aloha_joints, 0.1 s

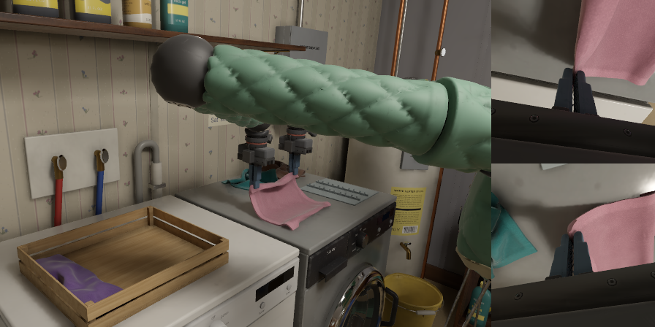R joints 94 38 -100 108 -89 82 -21, 734 -100 96, 0 0 -100, -100 -1 0, 4. L joints 103 38 -111 109 95 -74 -21, 732 113 95, 0 0 -100, -100 -1 0, 4. Torso joints 654. Base. Camera 35 944 449, 64 -72 -26, -74 -67 4
[1.797, 0.662, -1.939, 1.905, 1.659, -1.298, -0.364, 0.04, 1.643, 0.672, -1.742, 1.892, -1.562, 1.431, -0.364, 0.04, 0.654, 0.000, 0.000, 0.000]

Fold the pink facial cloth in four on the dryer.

[1.790, 0.654, -1.939, 1.878, 1.658, -1.295, -0.379, 0.04, 1.638, 0.664, -1.744, 1.867, -1.566, 1.426, -0.383, 0.04, 0.656, 0.000, 0.000, 0.000]
